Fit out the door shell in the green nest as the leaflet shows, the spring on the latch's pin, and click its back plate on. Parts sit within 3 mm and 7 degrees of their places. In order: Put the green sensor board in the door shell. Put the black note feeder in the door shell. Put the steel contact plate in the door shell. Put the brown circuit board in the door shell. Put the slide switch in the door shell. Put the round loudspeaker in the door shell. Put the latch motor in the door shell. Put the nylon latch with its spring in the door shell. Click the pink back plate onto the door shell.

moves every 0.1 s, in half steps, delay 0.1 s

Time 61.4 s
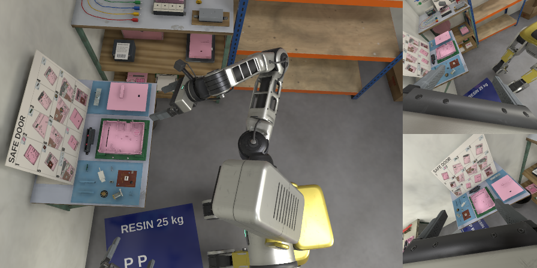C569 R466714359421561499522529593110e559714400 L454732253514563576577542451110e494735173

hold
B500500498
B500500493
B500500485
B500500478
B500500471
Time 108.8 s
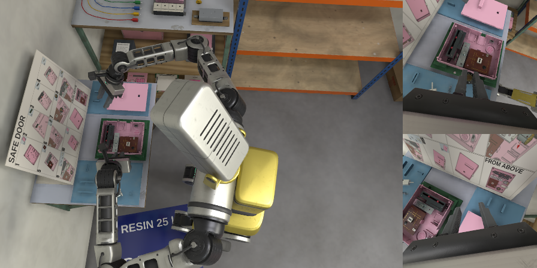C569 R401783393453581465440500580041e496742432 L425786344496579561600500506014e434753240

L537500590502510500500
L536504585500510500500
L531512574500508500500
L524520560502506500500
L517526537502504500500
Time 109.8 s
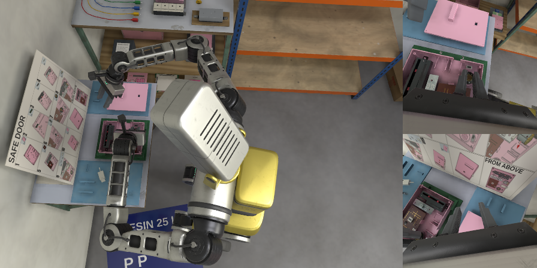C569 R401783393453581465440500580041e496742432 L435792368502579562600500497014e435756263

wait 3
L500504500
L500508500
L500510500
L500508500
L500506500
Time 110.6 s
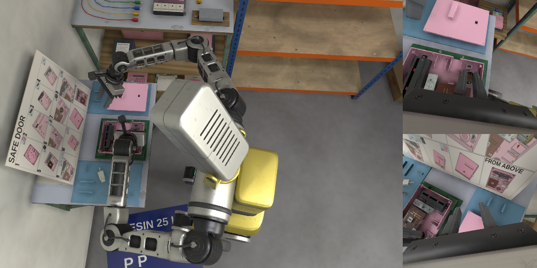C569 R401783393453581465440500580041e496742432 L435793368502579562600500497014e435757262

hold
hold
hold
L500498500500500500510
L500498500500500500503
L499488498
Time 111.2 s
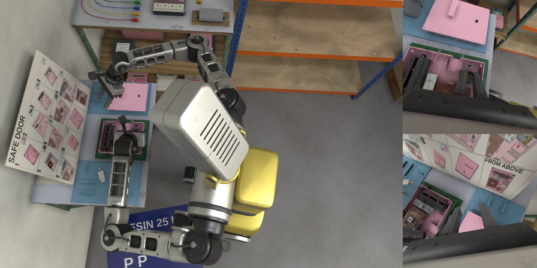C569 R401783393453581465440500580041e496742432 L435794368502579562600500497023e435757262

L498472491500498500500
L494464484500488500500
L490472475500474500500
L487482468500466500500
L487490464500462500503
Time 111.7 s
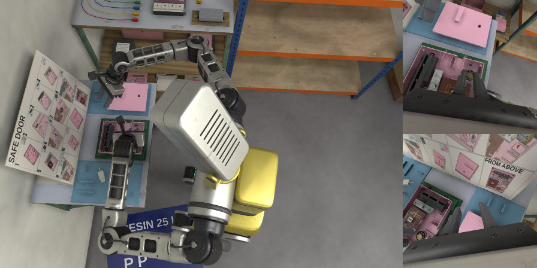C569 R401783393453581465440500580041e496742432 L434787364494579561600500510017e434755258

L487496462500462500504
L487498460500462500500
L486498459500462500500
L487500462500462500500
L487502460498462500503
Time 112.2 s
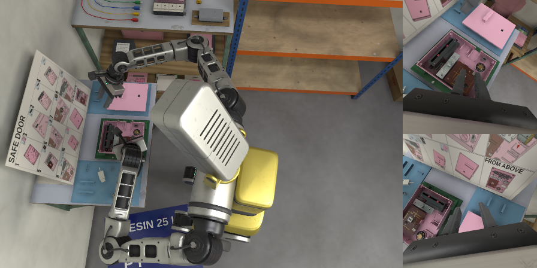C569 R401783393453581465440500580041e496742432 L430786353473578556590500544021e436758252

L487500460498462500500
L487500460500462500500
L488500458500462500500
L488500458500462500504
L488500458498462500500
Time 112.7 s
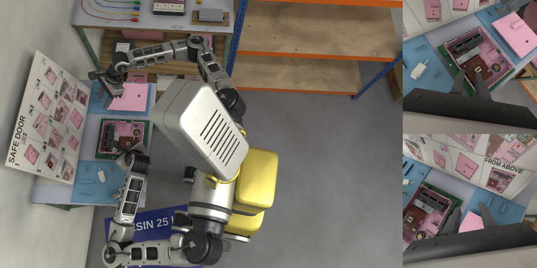C569 R401783393453581465440500580041e496742432 L427786342456579543569499572028e437762250

L488502458498462500500e498494500
L488500458500462500500e486474497
L488500458500462502503e480464497
L490500456498462500500e481462501
L490500456498462500500e482462499
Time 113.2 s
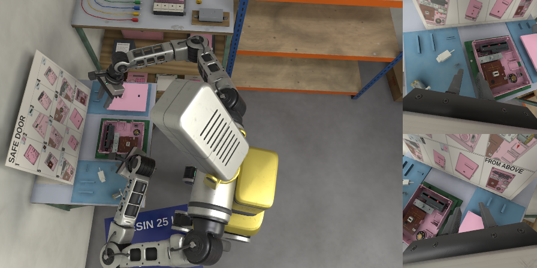C569 R401783393453581465440500580041e496742432 L424786331443579525540500592031e434756249

L490500456500462500500e483460502
L490500456500462500504e484460500
L492500457500462500500e485460502
L492500457500462500500e487462503
L492500457500462500500e489462503
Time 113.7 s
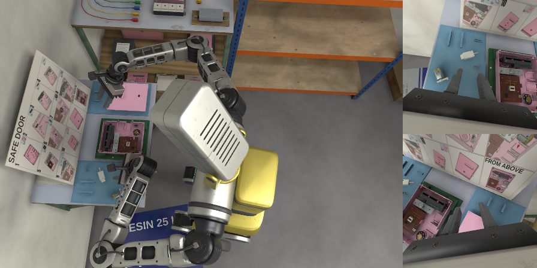C569 R401783393453581465440500580041e496742432 L421786319438579504506500600035e430745249

L492500457498462500503e489460503
L493502455498462500500e491460504
L493502455500462500500e492464498
L494502457500462500500e492462498
L494506459500468498500e495464495
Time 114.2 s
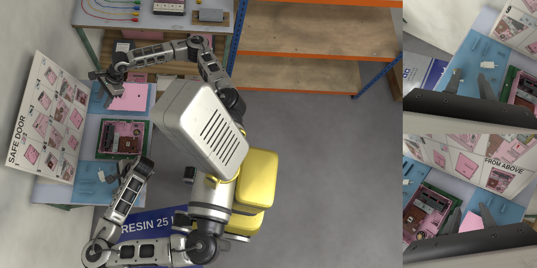C569 R401783393453581465440500580041e496742432 L419787307441578482471500596038e428735249

L495512464500478500500e497470489
L497512472500488500503e499480489
L499506487
hold
hold
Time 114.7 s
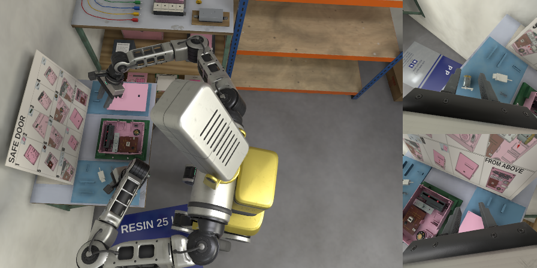C569 R401783393453581465440500580041e496742432 L418789300444579474457500590041e428731247

hold
hold
L500516500500496500491e499498510
L500532498500492500500e498494516
L500534498e499498514
L500526500
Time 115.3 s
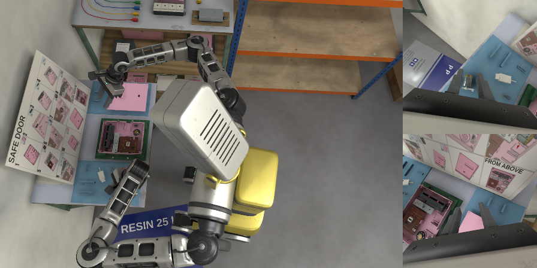C569 R401783393453581465440500580041e496742432 L418794300445579472454500589032e427730250

L500514500
hold
hold
L500500500500500500468
hold
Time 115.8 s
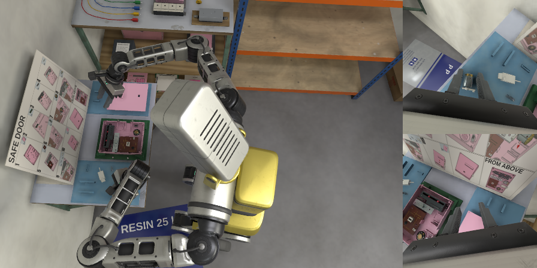C569 R401783393453581465440500580041e496742432 L418795300445579472454500589020e427731250

hold
hold
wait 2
L499480504500502500500
L498460510500506500500e497462503
L497456520500518500500e496446507
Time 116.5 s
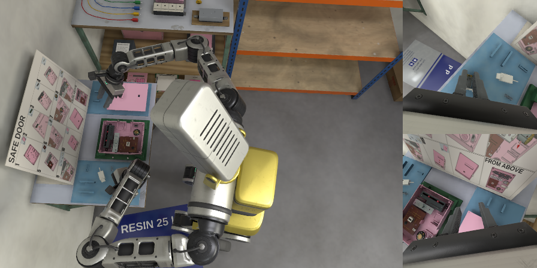C569 R401783393453581465440500580041e496742432 L418791301444579473456500590000e427727250

L498466526500528500500e500456502
L499480518500522500500e500478498
L499494506e500494498
Le500498500
hold
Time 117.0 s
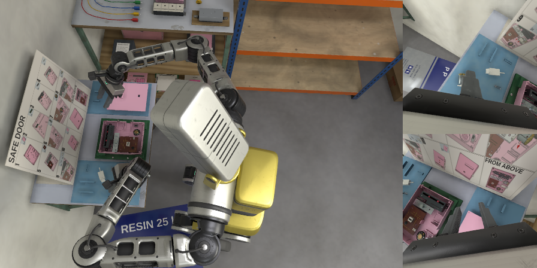C569 R401783393453581465440500580041e496742432 L418787305441579481469500595000e427721250

L500500500
R500500500 L500500498500496500500
L501502494500484500500
L502506490500476500540
L504510484500482500500
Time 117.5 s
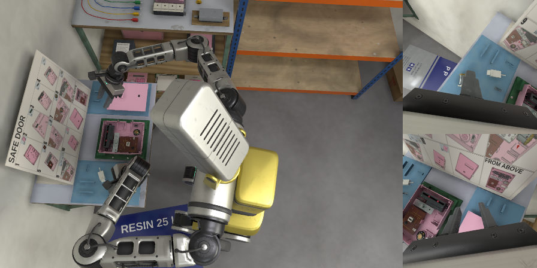C569 R401783393453581465440500580041e496742432 L418787303443579475460500591019e427723252

L502512482500492500500
L501506486
hold
L500500500
hold
hold
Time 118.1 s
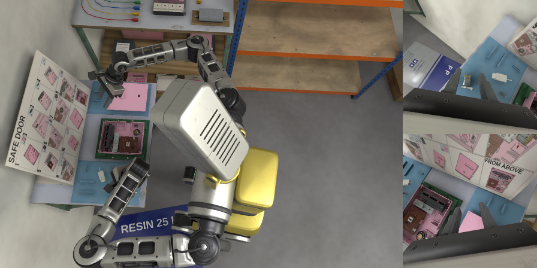C569 R401783393453581465440500580041e496742432 L418789301444579473456500590040e427724250

hold
L500516498500496500492
L499532496500492500500
L499536496
L500526498
L500514500
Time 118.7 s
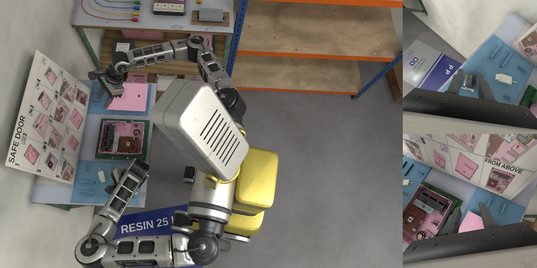C569 R401783393453581465440500580041e496742432 L418795300445578471453500588032e427728251

L500504500
hold
L500500500500500500468
hold
hold
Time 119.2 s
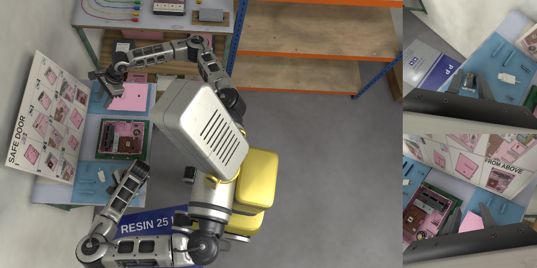C569 R401783393453581465440500580041e496742432 L418796300445578471453500588019e427728251

hold
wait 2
L500480502500502500500
L500460508500506500500
L497454520500518500500
L497464530500532500500
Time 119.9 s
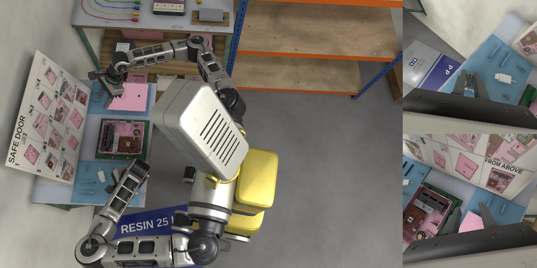C569 R401783393453581465440500580041e496742432 L418790301444579473456500590019e427725251

L494474540500538500500e500470500
L495482546500538500500e500472508
L496488550500538500500
L497494551500540500500
L497500551500540500500
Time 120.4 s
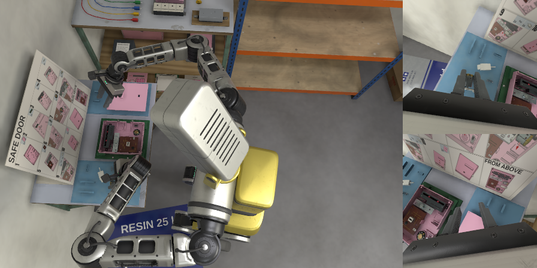C569 R401783393453581465440500580041e496742432 L417785313438579493490500599019e427719253

L496500550502538500500
L497500551502538500500
L497500551500540500500
L499498551500540500500
L499498551500538500500
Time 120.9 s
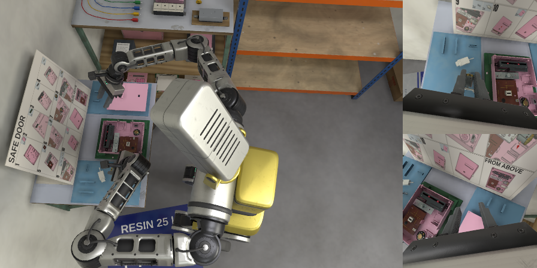C569 R401783393453581465440500580041e496742432 L416785327440578516526500597019e427718254

L500500549500538500500
L500500549500540500500e501492504
L498500549502540500500e501490502
L500500549502538499500
L502498550500538498500
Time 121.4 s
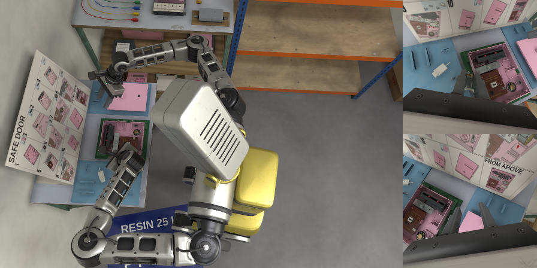C569 R401783393453581465440500580041e496742432 L416785340449578536559500581019e427716255

L502498550500540500500
L502500550500540500500
L502500548500538500500
L502500548500538500500e501490519
L502500548500538500500e502488523
